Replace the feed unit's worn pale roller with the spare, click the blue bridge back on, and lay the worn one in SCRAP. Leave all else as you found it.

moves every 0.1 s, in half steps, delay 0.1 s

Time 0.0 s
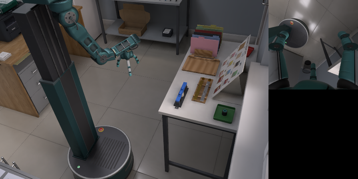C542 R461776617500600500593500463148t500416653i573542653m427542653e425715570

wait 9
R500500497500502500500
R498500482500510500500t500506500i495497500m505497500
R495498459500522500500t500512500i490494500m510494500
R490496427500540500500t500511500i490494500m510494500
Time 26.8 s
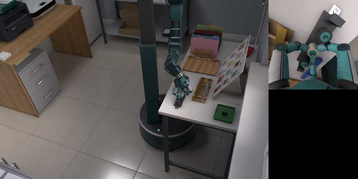C542 R547801563500600500409500541025t500478636i518510636m483510636e546750634

R501478498
R500464500
R501452498
R501444498
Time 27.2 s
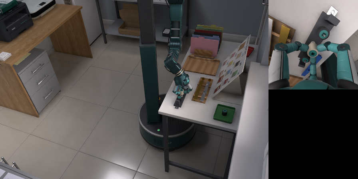C542 R547794563500600500409500541024t500478635i518510636m483510636e546750633

R506450492500498500500
R512464476500496500500
R524486453502492501500
R537510428502490501500
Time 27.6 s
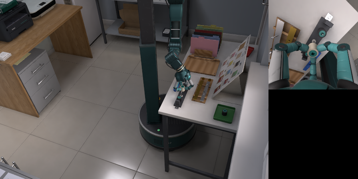C542 R550786558500600500408500538024t500478635i518510636m483510636e545749626

R544528411500488500500
R547538406498486499500
R542544417498488499500
R531550439498492499500
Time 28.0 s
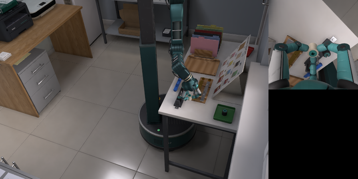C542 R559794539500600501404500530024t500478635i517510636m483510636e546744610

R518552464498494499500
R508546486
R500534497
R499520502
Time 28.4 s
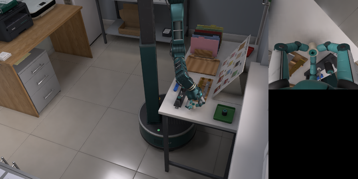C542 R562803535500600501404500527024t500477636i517510636m485509636e547741605

R499510502
R500504500
Rm509496494
hold
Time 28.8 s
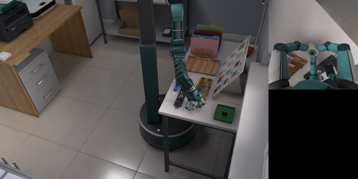C542 R562804535500600500404500527024t500476636i517510636m485509636e547742605

hold
Rt500504499i494497497m505498498
Rt500499500i499500500m501500500
Ri501500500m499500500
Rt500498500i501501500m499501500
Rt500498499i502501499m498501499
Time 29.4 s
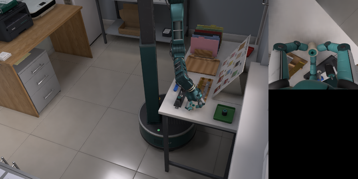C542 R562804535500600500404500527027t500475636i519511637m484509636e547742605

Rt500497500i502501500m498501500
Rt500493501i508505500m490506500
Rt500494500
Rt500497500
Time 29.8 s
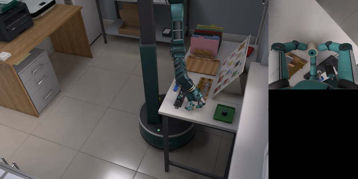C542 R562804535500600500404500527042t500468637i525514637m476514636e547742605

hold
R500496500m498501500
R500490500
R503480500
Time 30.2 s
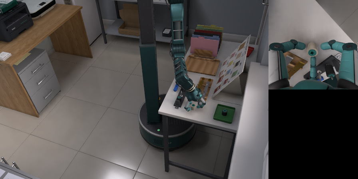C542 R562804535500600500404500527047t500468636i527516637m473516636e547742605

R506466499
R522460493500504500500
R544464482500506500500
R571476472500508500500
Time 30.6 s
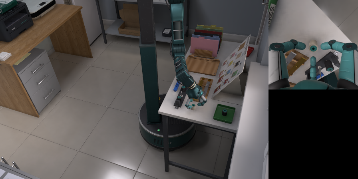C542 R565797534500600500404500529047t500468636i527516637m472516636e549741604

R594488464500512500500
R607496460500512500500
R611498458500512500500
R606498458500514500500
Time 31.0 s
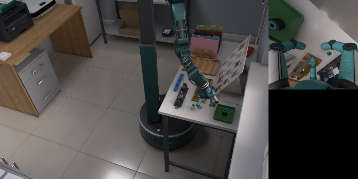C542 R585795526500600501407500536047t500468636i527516637m472516636e558735596

R599498460498514499500
R581498469498510499500
R557498479498506499500
R531500488
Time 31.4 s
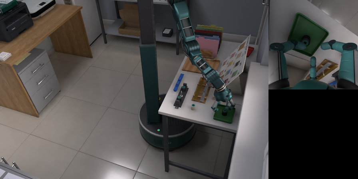C542 R604794519500600501410499544047t500468636i527516637m472516636e568726587

R512500496498502499500
hold
hold
hold
